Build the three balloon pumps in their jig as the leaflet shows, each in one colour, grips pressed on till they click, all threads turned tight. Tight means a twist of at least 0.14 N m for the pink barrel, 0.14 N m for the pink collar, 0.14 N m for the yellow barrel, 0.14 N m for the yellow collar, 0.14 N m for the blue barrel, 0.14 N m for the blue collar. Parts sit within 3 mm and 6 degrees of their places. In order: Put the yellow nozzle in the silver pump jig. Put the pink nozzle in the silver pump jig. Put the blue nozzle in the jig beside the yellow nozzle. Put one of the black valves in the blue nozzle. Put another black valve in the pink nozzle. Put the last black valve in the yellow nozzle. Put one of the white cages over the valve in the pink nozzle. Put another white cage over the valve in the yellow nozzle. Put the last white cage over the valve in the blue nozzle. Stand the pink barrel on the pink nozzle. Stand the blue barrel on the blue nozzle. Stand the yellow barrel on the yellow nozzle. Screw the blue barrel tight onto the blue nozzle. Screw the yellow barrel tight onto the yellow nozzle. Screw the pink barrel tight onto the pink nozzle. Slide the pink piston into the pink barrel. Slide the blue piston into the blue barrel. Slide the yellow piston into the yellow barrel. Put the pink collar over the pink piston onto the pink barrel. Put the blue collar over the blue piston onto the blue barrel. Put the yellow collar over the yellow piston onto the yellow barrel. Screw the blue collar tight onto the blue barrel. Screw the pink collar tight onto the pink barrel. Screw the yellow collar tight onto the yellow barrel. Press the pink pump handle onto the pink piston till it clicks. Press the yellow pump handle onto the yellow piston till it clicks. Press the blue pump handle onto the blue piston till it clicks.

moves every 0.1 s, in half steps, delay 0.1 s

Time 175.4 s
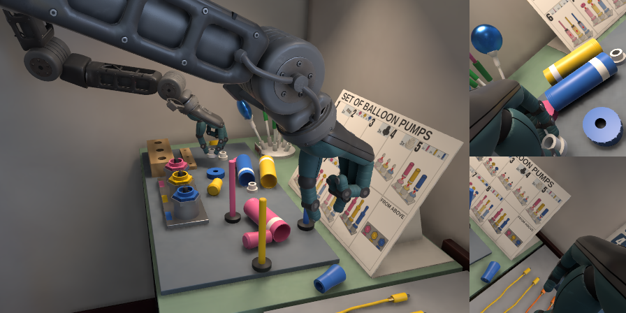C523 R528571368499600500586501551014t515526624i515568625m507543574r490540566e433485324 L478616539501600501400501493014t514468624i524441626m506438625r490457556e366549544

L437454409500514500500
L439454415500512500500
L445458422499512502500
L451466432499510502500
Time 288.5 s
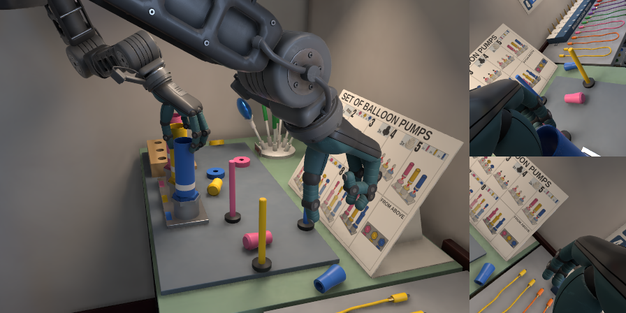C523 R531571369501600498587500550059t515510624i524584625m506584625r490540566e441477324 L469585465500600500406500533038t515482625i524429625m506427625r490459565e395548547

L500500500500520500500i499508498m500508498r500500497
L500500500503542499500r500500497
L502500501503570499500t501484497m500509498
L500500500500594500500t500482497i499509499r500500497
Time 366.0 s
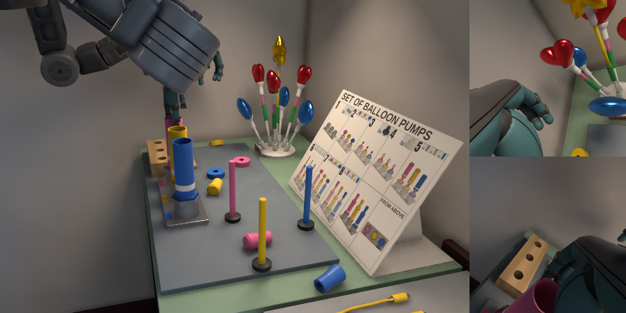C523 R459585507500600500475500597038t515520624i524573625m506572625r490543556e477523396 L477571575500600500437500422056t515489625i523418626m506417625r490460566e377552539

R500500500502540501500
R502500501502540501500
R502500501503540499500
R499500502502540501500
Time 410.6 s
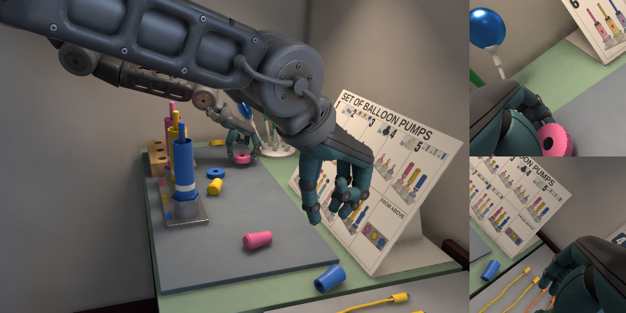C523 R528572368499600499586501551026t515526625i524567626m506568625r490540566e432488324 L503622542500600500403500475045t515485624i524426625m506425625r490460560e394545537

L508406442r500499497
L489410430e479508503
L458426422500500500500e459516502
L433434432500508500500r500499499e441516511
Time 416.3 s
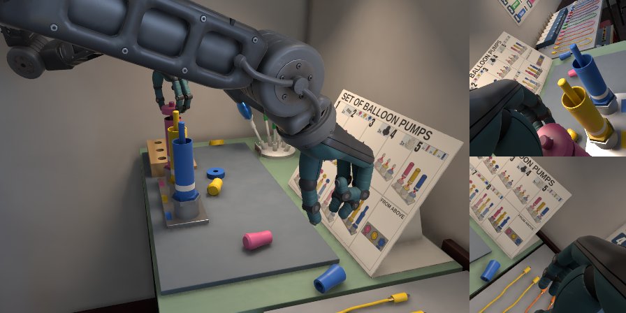C523 R528572368499600499586501551026t515526625i524567626m506568625r490540566e432489324 L457576508502600501418501558044t516485624i524426625m506425625r490457556e354548547

L500512500
L500512500
L500512500
L500512500
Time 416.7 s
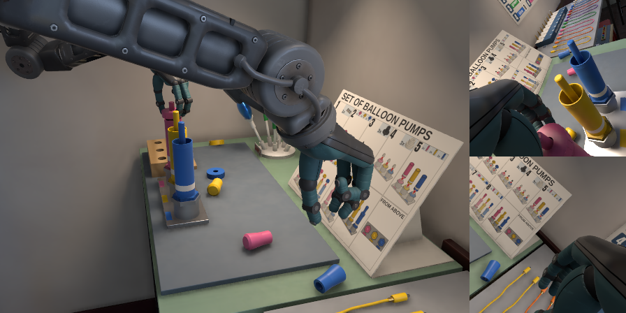C523 R528572368499600499586501551026t515526625i524567626m506568625r490540566e432489324 L457578508502600501418501558044t516485624i524426625m506425625r490457556e354548547

L501512498
L501512498
L500512500
hold
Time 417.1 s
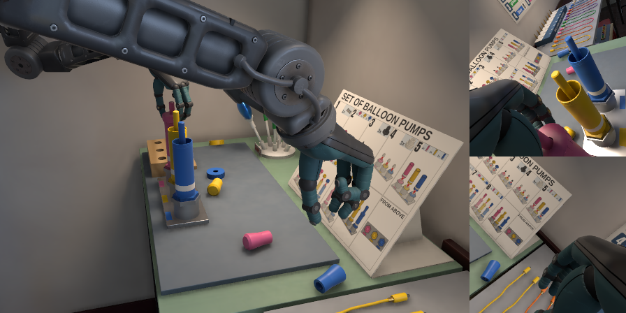C523 R528572368499600499586501551026t515526625i524567626m506568625r490540566e432488324 L457581508502600501418501558044t516485624i524426625m506425625r490457556e353548546

L500500500
hold
hold
hold
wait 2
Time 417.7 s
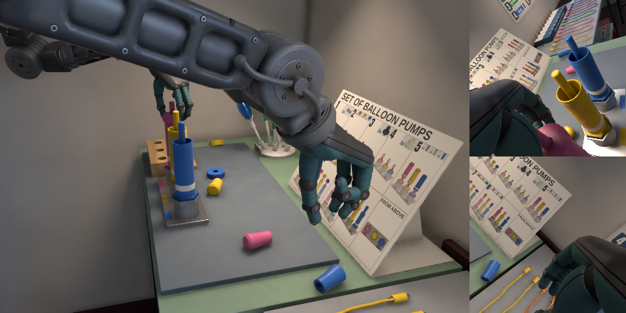C523 R528572368499600499586501551026t515526625i524567626m506568625r490540566e432489324 L457580508502600501418501558047t516487624i524425625m506425625r490457556e353548546

Lt500478496i498512498m500512497
Lt500490499i499505499m500505499
Lt500501500i500499500m500499500
Lt500502500i500497500m500497500
Lt500504500i500496500m500496500
Lt500509500i500488500m500489500r500501503
Lt500507500i500490500m500491500r500501505
Lt500503500i500494500r500501505
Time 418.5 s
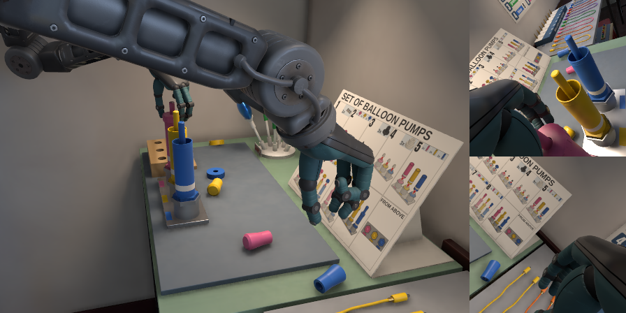C523 R528572368499600499586501551026t515526625i524567626m506568625r490540566e432489324 L457581508502600501418501558064t516494624i524414625m506415625r490458559e353548546

Lt500499500r500501505
L498480499r500501505
L500456500r500501504
L515460510
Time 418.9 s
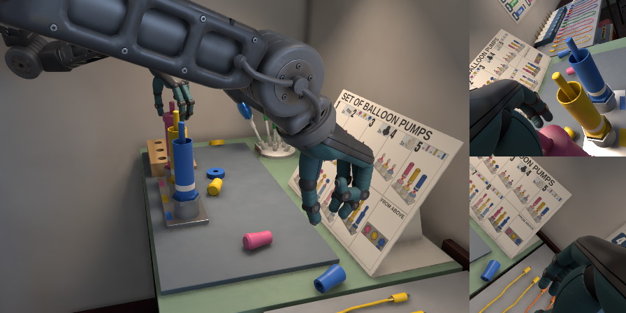C523 R528572368499600499586501551026t515526625i524567626m506568625r490540566e432489324 L457578507502600501418501558065t515493624i524413625m506414625r490459564e354548546

L535490524
L552538534499500502500
L559582540
L560610541499500502500
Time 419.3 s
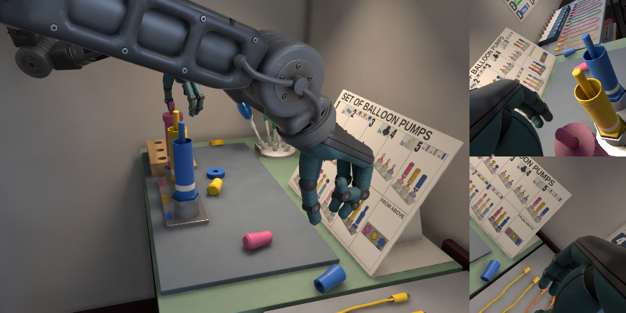C523 R528572368499600499586501551026t515526625i524567626m506568625r490540566e432489324 L465580513501600501418501558065t515493624i524413625m506414625r490460566e359548548

L560616541e545506484
L561612539500500500500e552504481
L556606536500500500500e555502482
L549592533500500500500e554498486
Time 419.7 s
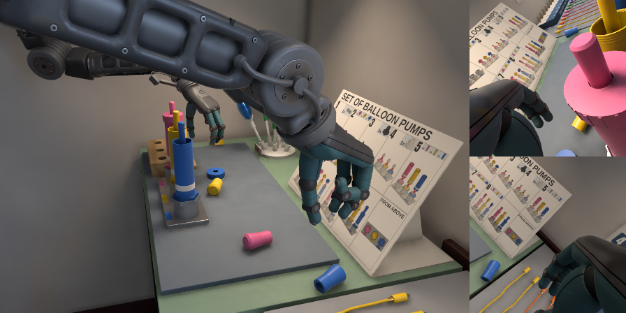C523 R528572368499600499586501551026t515526625i524567626m506568625r490540566e432488324 L478605522500600500418500558065t515493624i524413625m506414625r490460566e372548545

L540578528
L527564518
L514552509
L505532503
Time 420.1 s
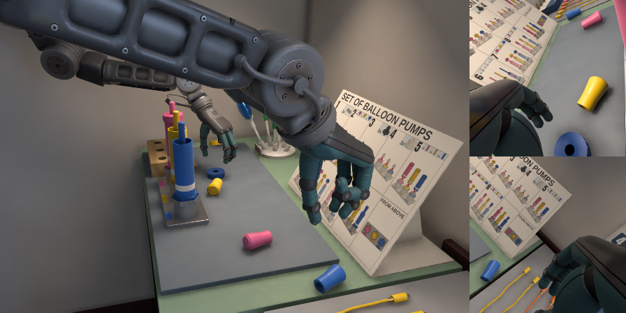C523 R528572368499600499586501551026t515526625i524567626m506568625r490540566e432488324 L484619527500600500418500558065t515493624i524413625m506414625r490460566e380548542

L502514501
hold
hold
hold
L495512493
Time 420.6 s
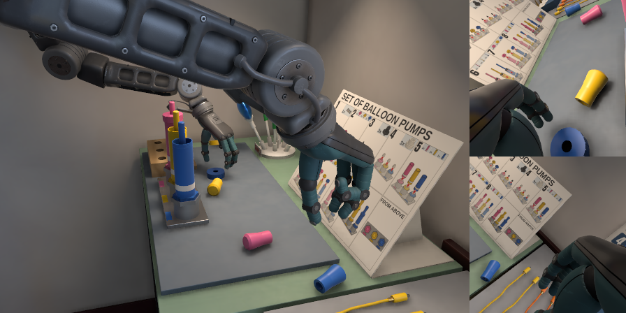C523 R528572368499600499586501551026t515526625i524567626m506568625r490540566e432489324 L484621527500600500418500558065t515493624i524413625m506414625r490460566e381548542

L489522486499500502500
L490530484
L495530493
L501524498
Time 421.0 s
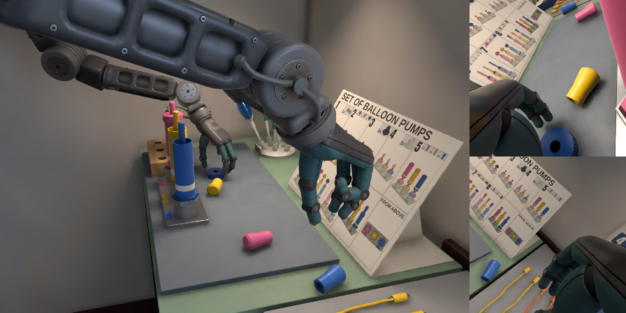C523 R528572368499600499586501551026t515526625i524567626m506568625r490540566e432489324 L483626524499600500418499557065t515493624i524413625m506414625r490460566e381548540

L500518500
L500510500
hold
hold
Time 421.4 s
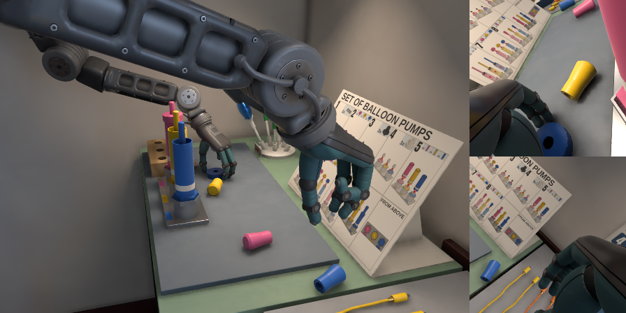C523 R528572368499600499586501551026t515526625i524567626m506568625r490540566e432489324 L482628524499600500418499557065t515493624i524413625m506414625r490460566e382548539

hold
Lt500495500i500505500m500505500
L500500500
Li500505500m500505500
Lt499496500i500505500m500505500
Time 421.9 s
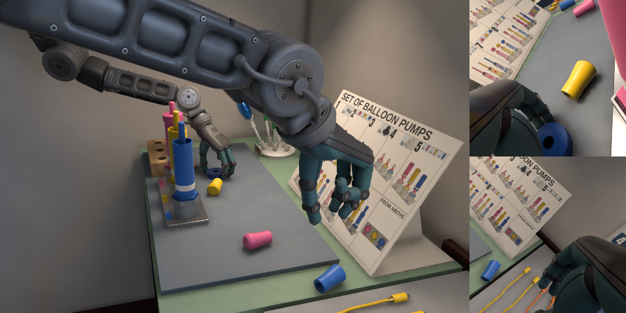C523 R528572368499600499586501551026t515526625i524567626m506568625r490540566e432489324 L482628525499600500418499557056t516489625i524418625m506418625r490460566e382548539

Lt499496500i500505500m500505500
Lt500496500i500505500m500505500
Lt500496500i500505500m500505500
Lt500501500i499500500m500502500
Lt501492499i499503499m500503499r500500499
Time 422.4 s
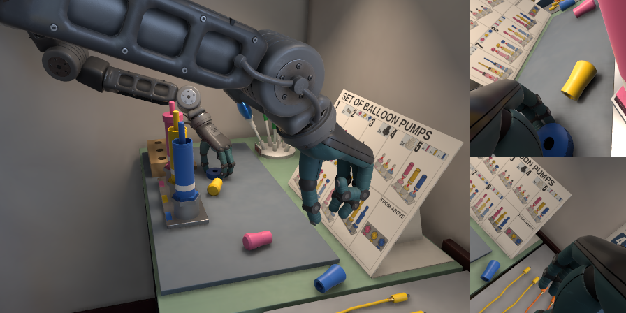C523 R528572368499600499586501551026t515526625i524567626m506568625r490540566e432489324 L482628524499600500418499557048t515486625i524424626m506424626r490460566e382548539

Lt501482497i499507499m500507498r500500497
Lt502475495i499511498m500510497
Lt501477496r500500497
L500490500t501476496i499513498m499512497r500500497
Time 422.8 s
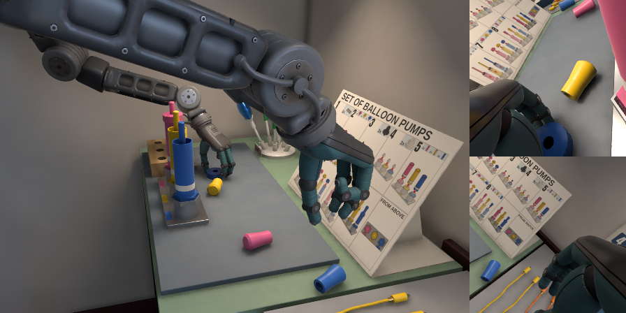C523 R528572368499600499586501551026t515526625i524567626m506568625r490540566e432489324 L482628524499600500418499557045t515484624i524424625m506424625r490459563e382548539

L501470498
L500442500t501477495r500500497
L500416500
L500392500r500499497
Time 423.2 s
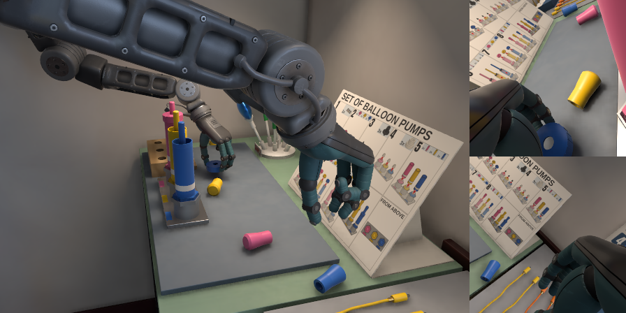C523 R528572368499600499586501551026t515526625i524567626m506568625r490540566e432489324 L483618524500600500418500558044t515484624i524424625m506425625r490459559e378548542

L502374501
L499364497e491492522
L498364490r500499499
L492374467500506500500
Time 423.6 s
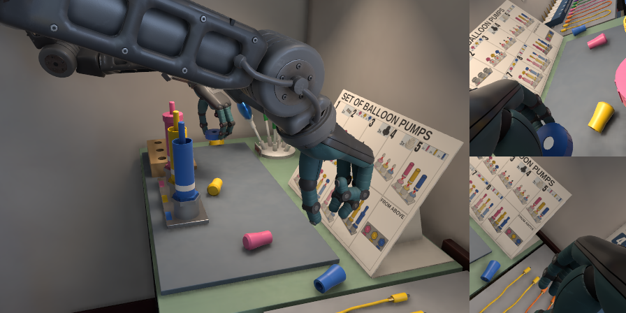C523 R528572368499600499586501551026t515526625i524567626m506568625r490540566e432488324 L483595523500600500418500558044t515484624i524424625m506425625r490458557e376547546

L484390437500512500500
L476414404499516502500
L472440384499520502500
L468458373500522500500
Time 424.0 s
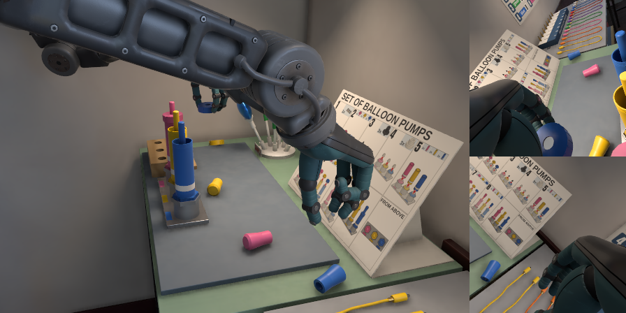C523 R528572368499600499586501551026t515526625i524567626m506568625r490540566e432488324 L479574509500600500423500564044t515484624i524424625m506425625r490458556e378546547

L467464371500524500500
L466466372500522500500e526510451
L470468379500522500500e527510449
L473474391500520500500e531502464
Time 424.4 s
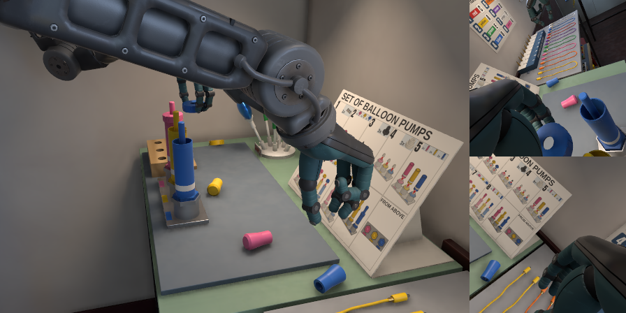C523 R528572368499600499586501551026t515526625i524567626m506568625r490540566e432488324 L472566480500600501436499577044t515484624i524424625m506425625r490458556e384549537

L478480409499516502500e537492489
L484496437499512502500e524492496
L491520464e504500497
L495528487
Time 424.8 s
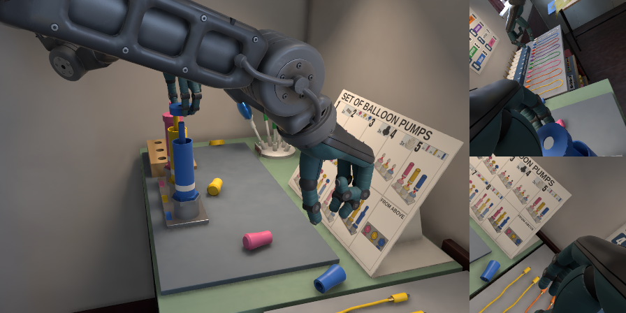C523 R529572368499600499586501551026t515526625i524567626m506568625r490540566e432488324 L469565467499600501443499582044t515484624i524424625m506425625r490458556e389547535

L499518497498500499500
hold
hold
hold
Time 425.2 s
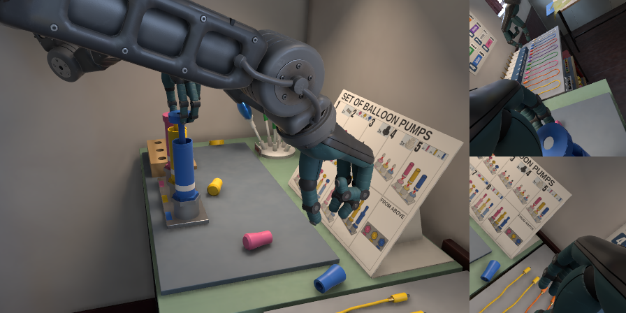C523 R528572368499600499586501551026t515526625i524567626m506568625r490540566e432488324 L468568465500600500443500582044t515484624i524424625m506425625r490458556e388548535

L499502502
L499508502
L499512502
L500512500
L500512500
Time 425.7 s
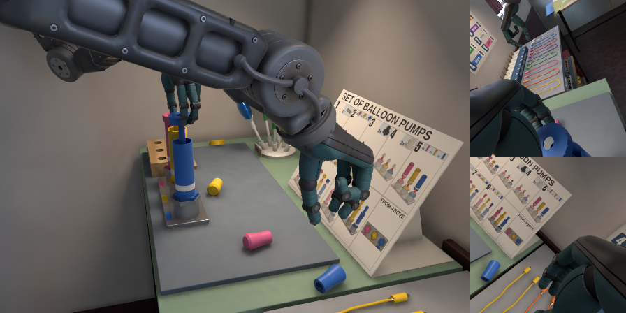C523 R528572368499600499586501551026t515526625i524567626m506568625r490540566e432488324 L468569466500600500443500582044t515484624i524424625m506425625r490458556e387548535

L500512500498500499500
L499512502
L499510502
L499512502
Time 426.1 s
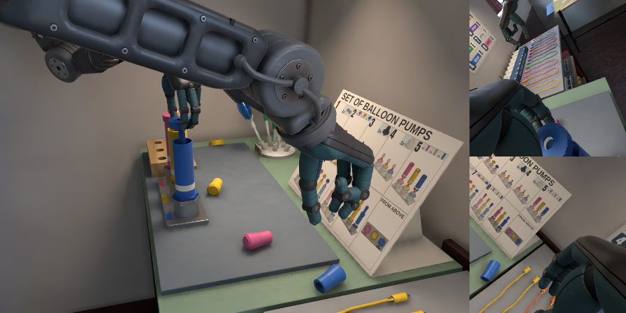C523 R528572368499600499586501551026t515526625i524567626m506568625r490540566e432488324 L468572466500600499443501582044t515484624i524424625m506425625r490458556e386548535

L500512500
L500514500
L500512500
L500512500
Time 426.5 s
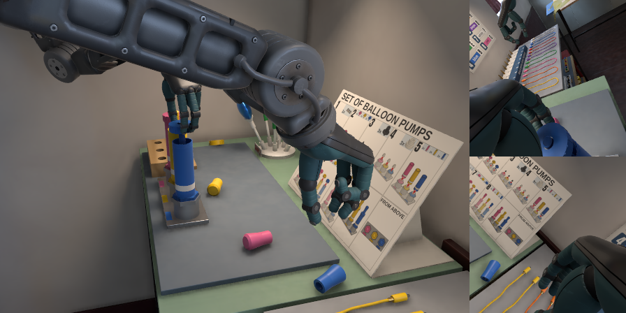C523 R528572368499600499586501551026t515526625i524567626m506568625r490540566e432488324 L468574466500600499443501582044t515484624i524424625m506425625r490458556e385549535

L500512500
L500512500
L500512500
L500512500
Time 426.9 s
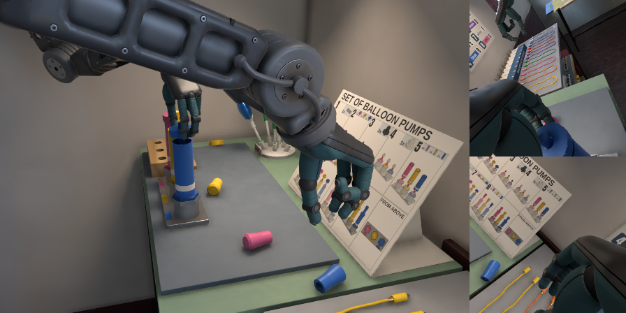C523 R528572368499600499586501551026t515526625i524567626m506568625r490540566e432488324 L468576466500600499443500582044t515484624i524424625m506425625r490458556e385549535

L500512500
L500512500
L500512500
L500512500
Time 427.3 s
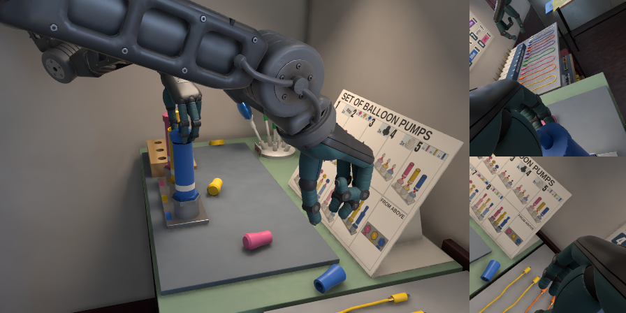C523 R528572368499600499586501551026t515526625i524567626m506568625r490540566e432488324 L468579466500600499443500582044t515484624i524424625m506425625r490458556e384549535

L500512500
L499512502
L499512502
L499510502500500500500
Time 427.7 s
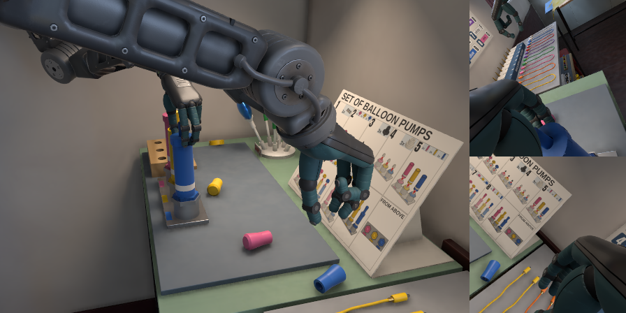C523 R528572368499600499586501551026t515526625i524567626m506568625r490540566e432488324 L468581466500600499443501582044t515484624i524424625m506425625r490458556e383549535

L499500502
hold
hold
L500500500
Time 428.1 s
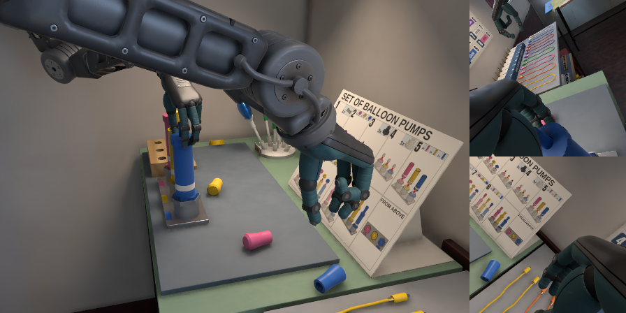C523 R528572368499600499586501551026t515526625i524567626m506568625r490540566e432489324 L468581466500600499443501582045t515485624i524424625m506424625r490458556e383549535

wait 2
Lt500488498i499507499m501506498
Lt500499500i500501500m500501500
Lt500502500i500498500m500498500
Lt500503500i500496500m499496500
Lt500509500i500489500m500489500r500501502
Lr500501505
Lt500505500i500494500m501494500r500502506
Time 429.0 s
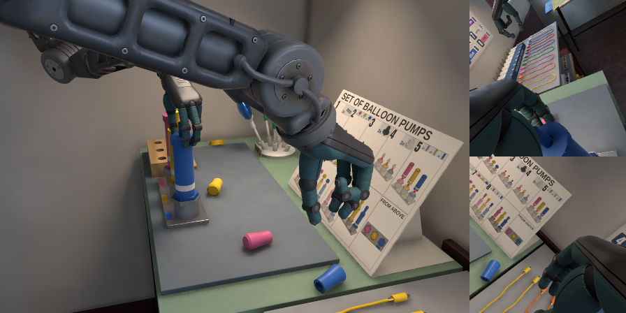C523 R528572368499600499586501551026t515526625i524567626m506568625r490540566e432488324 L468581466500600499443501582063t515493624i524414626m506415625r490459559e383549535

Li500499500r500501506
L500488500t501499500r500501504
L500462500r500500503
L503438512500494500500t500499500
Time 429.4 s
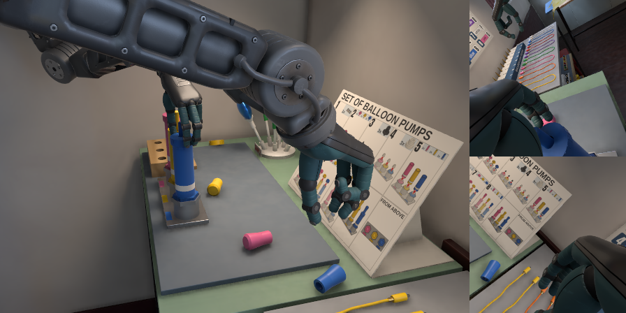C523 R528572368499600499586501551026t515526625i524567626m506568625r490540566e432488324 L468578466500600499443501582065t515493624i524413626m506413625r490460565e384549535

L505424536500486500500
L508438571501474503500
L512466604501460503500
L514492622502452505500
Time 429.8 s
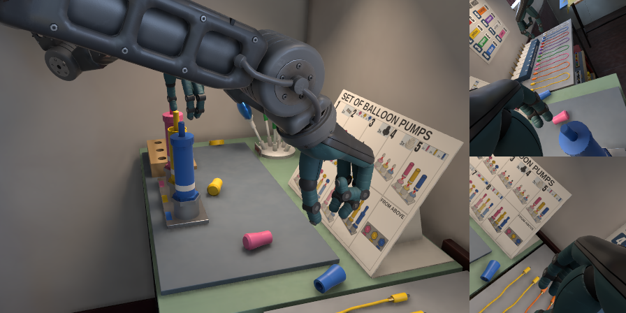C523 R529572368499600499586501551026t515526625i524567626m506568625r490540566e432488324 L470566479500600499430500571065t515493624i524413626m506413625r490460566e383548541

L513500629502450505500
L517500630502448505500e459496529
L517500630500448504500e464496525
L514502631500448504500e469496523
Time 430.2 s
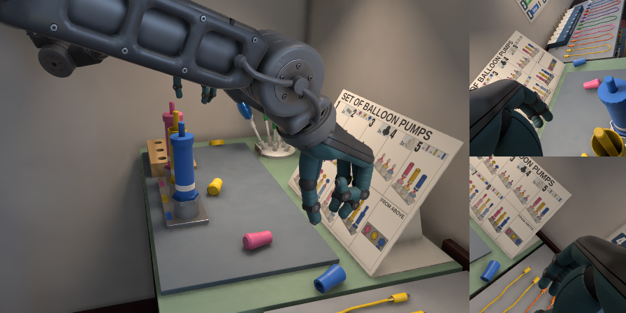C523 R528572368499600499586501551026t515526625i524567626m506568625r490540566e432488324 L473566505496600499409497542065t515493624i524413626m506413625r490460566e375547547

L514502631500450504500e478494523
L516500632500450504500e484494519
L517500630500450504500
L515500630500448504500
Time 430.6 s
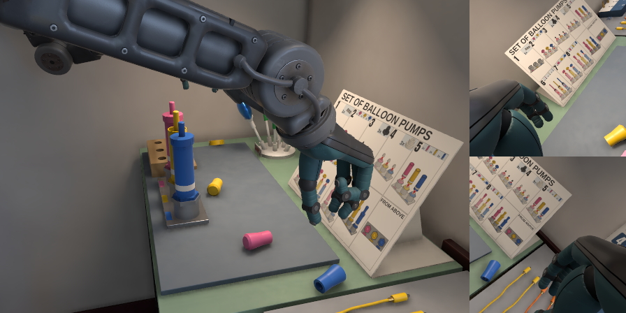C523 R528572368499600499586501551026t515526625i524567626m506568625r490540566e432488324 L475566528494600497401495512065t515493624i524413626m506413625r490460566e371546551

L514500631500448504500
L514500631498450504500
L516500632498450504500
L515508630498450504500
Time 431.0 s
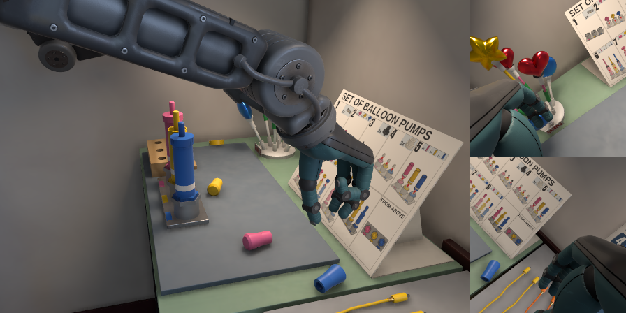C523 R528572368499600499586501551026t515526625i524567626m506568625r490540566e432489324 L478565558493599493404491472065t515493624i524413626m506413625r490460566e373544554

L515524625498452504500
L511554605498458504500
L507586577499470502500
L504614542502482501500
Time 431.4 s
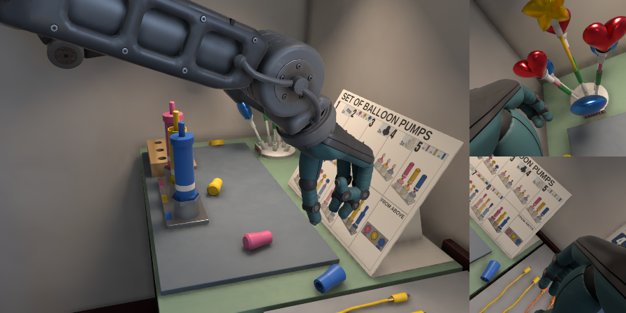C523 R528572368499600499586501551026t515526625i524567626m506568625r490540566e432489324 L481575580494599489417489446065t515493624i524413626m506413625r490460566e376543555

L501630516
L500630500
L499622497
L496604503
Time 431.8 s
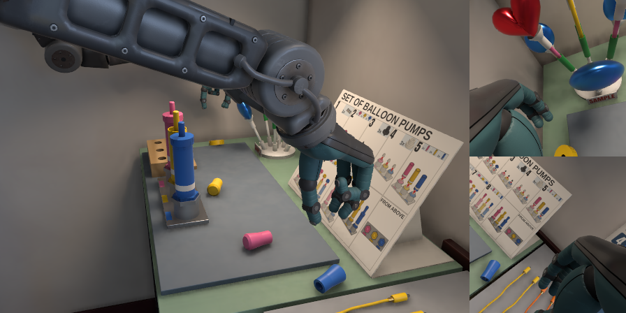C523 R528572368499600499586501551026t515526625i524567626m506568625r490540566e432489324 L480600583494599489419489443065t515493624i524413626m506413625r490460566e376545551

L490586511
L488566516
L488550516
L492532512
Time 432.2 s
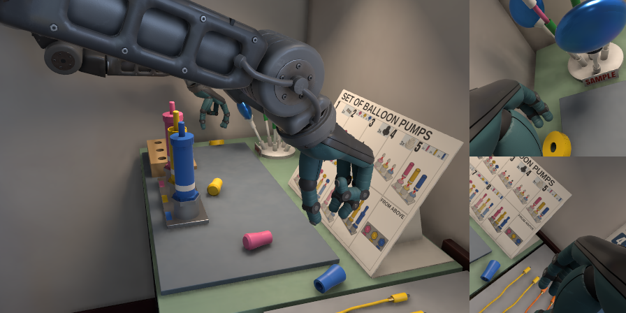C523 R528572368499600499586501551026t515526625i524567626m506568625r490540566e432489324 L478613586494599489419489443065t515493624i524413626m506413625r490460566e377546549

hold
L499502502
hold
hold
L512514503499500502500
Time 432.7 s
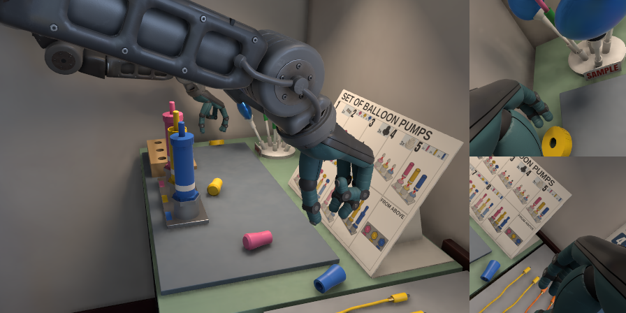C523 R528572368499600499586501551026t515526625i524567626m506568625r490540566e432489324 L478616587494599490419489443065t515493624i524413626m506413625r490460566e377546549

L523528507498502504500
L526536510
L517536515
L502536514
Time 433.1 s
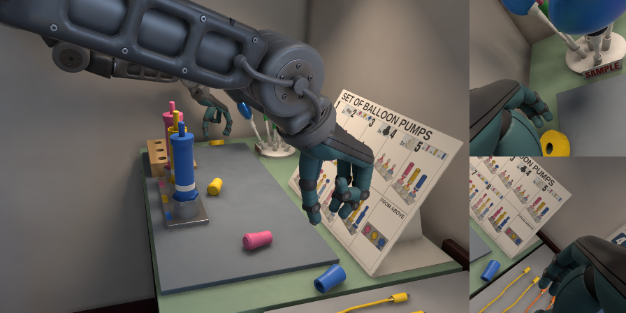C523 R529572368499600499586501551026t515526625i524567626m506568625r490540566e432489324 L481621588493599489418488444065t515493624i524413626m506413625r490460566e384544549

L497530512500500500500
L493524510
L494518508
L496510505
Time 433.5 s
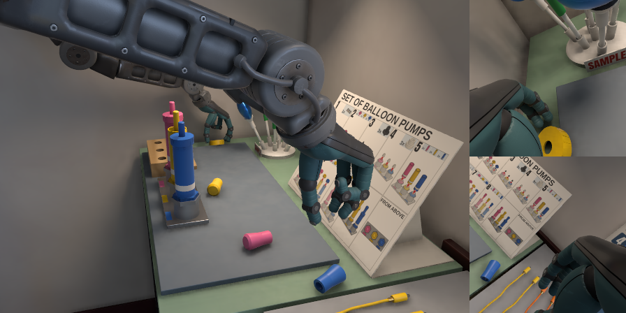C523 R528572368499600499586501551026t515526625i524567626m506568625r490540566e432489324 L481627591492599489418487444065t515493624i524413626m506413625r490460566e388542550

hold
hold
Lt500495500i500505500m500505500
hold
Lt500495500i500505500m500505500
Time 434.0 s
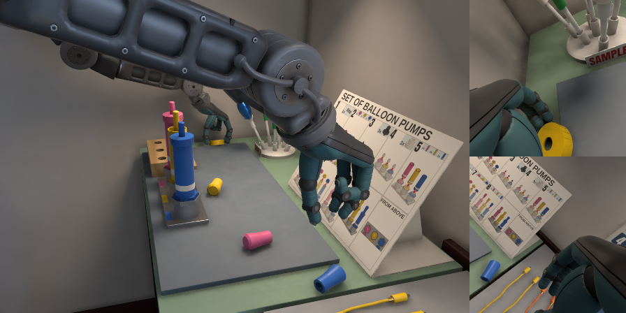C523 R528572368499600499586501551026t515526625i524567626m506568625r490540566e432489324 L480628592492599489418487444060t515491624i524416626m506416625r490460566e388542550

Lt500496500i500505500m500505500
Lt500496500i500505500m500505500
Lt500496500i500505500m500505500
Lt500496500i500506500m500505500
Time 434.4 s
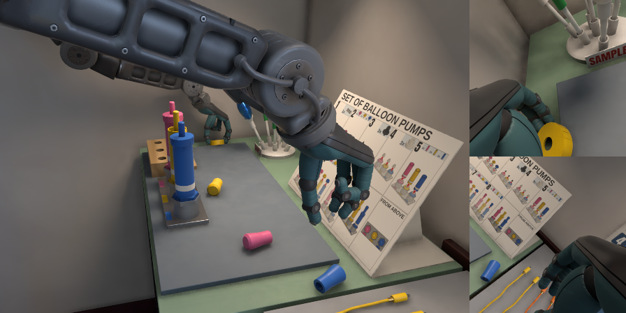C523 R528572368499600499586501551026t515526625i524567626m506568625r490540566e432489324 L480628592492599489418487444049t515486624i524422626m506422625r490460566e388542550

Lt500499500i499501500m500501500
Lt501491499i499504499m500504499r500500499
Lt501481497i499508498m500507497r500500497
L500498500t502476495i499511498m500510497
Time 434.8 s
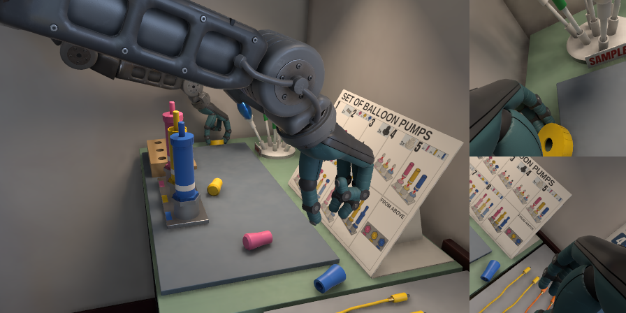C523 R528572368499600499586501551026t515526625i524567626m506568625r490540566e432489324 L480628592492599489418487444047t515486624i524423626m506424626r490460566e388542550

L506484492r500500497
L512466484t502476495i499513498m500512497r500500497
L520442472
L524424465r500500497
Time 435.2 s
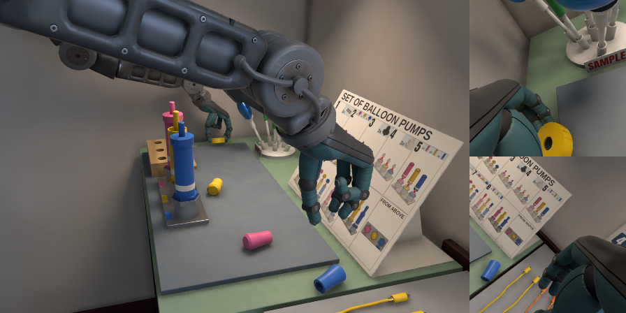C523 R528572368499600499586501551026t515526625i524567626m506568625r490540566e432489324 L482625590493599489418488444045t515484624i524424625m507424625r490460562e387543549

L529404459
L530392457m499511497r500499497
L522380468
L512374484
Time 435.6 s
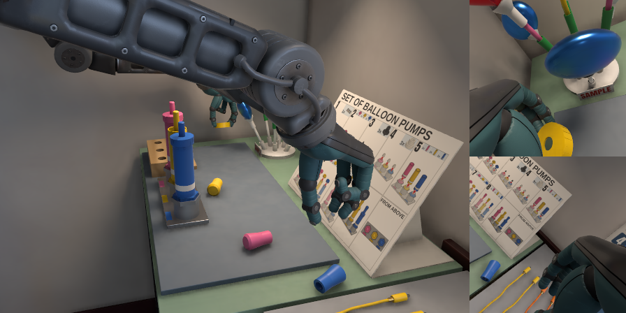C523 R528572368499600499586501551026t515526625i524567626m506568625r490540566e432489324 L488604581493599489418488444045t515484624i524424625m506424625r490459558e384544549

L502370492500502500500r500499499
L496372485502508501500
L486388455504520500500
L480412423506534501500r500499499
